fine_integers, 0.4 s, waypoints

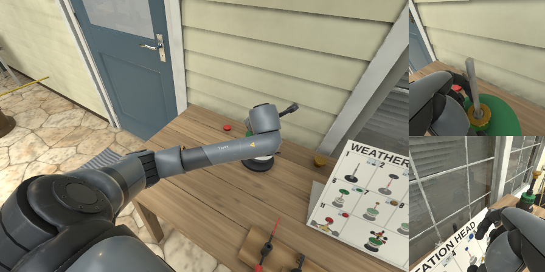R 595 -324 1082, 46 33 -82, 48 -87 -9, 25, tips 17 18 108, 26 74 109, 6 44 75, -13 40 67. L 670 171 916, 37 -31 -88, -53 -84 7, 28, tips 17 -16 108, 27 -77 109, 6 -44 75, -13 -40 66. Base. Head 36 44. Camera 117 48 1402, 58 42 -69, 58 -81 0
59491,-32395,108184,-27221,-6606,-8036,2454,1733,1810,10811,2648,7432,10919,560,4397,7494,-1310,4019,6667,66990,17078,91603,27571,-7761,6711,2813,1719,-1587,10799,2670,-7678,10941,560,-4421,7488,-1312,-4033,6623,0,0,0,6218,7682

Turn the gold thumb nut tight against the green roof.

59505,-32409,108198,-27214,-6608,-8038,2484,1743,1816,10811,2660,7435,10915,560,4373,7460,-1332,4065,6644,66937,16940,91568,29760,-687,7287,2852,1693,-1537,10799,2704,-7677,10937,560,-4383,7435,-1321,-4047,6615,1,1,-2,6214,7682
